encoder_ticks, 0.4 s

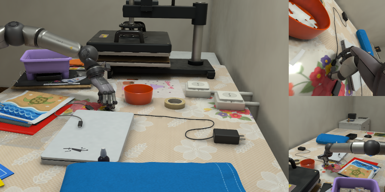R joints 103 -6 -68 68 43 -46 41, 532 -485 6, -6 -2 -100, 6 -100 2, 19, tips 14 17 90, 14 61 92, 5 36 62, -8 34 55. Torso joints 577. Camera 5 -1340 430, 59 72 -35, 78 -63 2
3216,1981,1269,2827,2538,1520,2516,19,14,17,90,14,61,92,5,36,62,-8,34,55,577

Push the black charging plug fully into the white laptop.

3210,1982,1269,2824,2538,1519,2524,19,14,17,90,13,61,92,5,37,62,-8,34,55,577
